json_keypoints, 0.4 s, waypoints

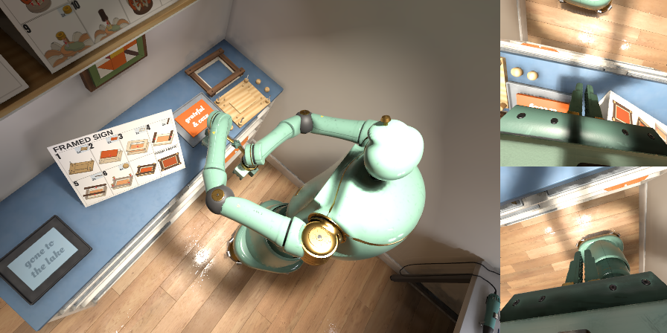R 378 94 898, 3 0 -100, -2 -100 0, 6. L 539 93 895, -2 0 -100, 2 100 0, 6. Base. Camera 298 558 1986, 6 -43 -90, -74 -62 24
{"right": {"points": [374.9, 94.4, 1018.0, 378.4, 107.2, 898.0, 377.9, 81.5, 898.0]}, "left": {"points": [541.3, 92.2, 1014.9, 538.7, 105.9, 895.0, 538.3, 79.5, 894.9]}, "base": [0.0, 0.0, 0.000]}

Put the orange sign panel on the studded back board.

{"right": {"points": [374.7, 94.5, 1018.0, 378.2, 108.3, 898.1, 377.7, 80.4, 898.1]}, "left": {"points": [541.1, 92.1, 1015.1, 538.5, 106.7, 895.2, 538.1, 78.5, 895.1]}, "base": [-17.9, -59.2, -0.007]}
